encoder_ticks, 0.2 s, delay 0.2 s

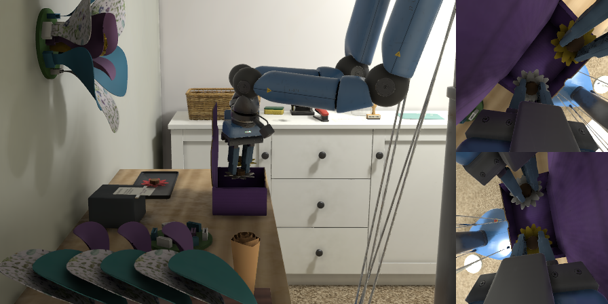R joints -7 7 88 26 -90 -77, 483 -69 900, 3 44 -90, 100 -8 -1, 27. L joints -19 10 86 9 -87 -46, 495 39 892, 9 -19 -98, -91 -43 0, 26. Torso joints 802. Base. Camera 560 1502 1253, -2 -98 -21, -100 3 0
1968,2125,3051,2341,1026,1172,27,1834,2156,3030,2145,1056,1527,26,802,0,0,2048

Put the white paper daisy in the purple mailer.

1953,2137,3017,2335,1052,1165,24,1825,2160,3017,2155,1072,1527,23,802,0,0,2048
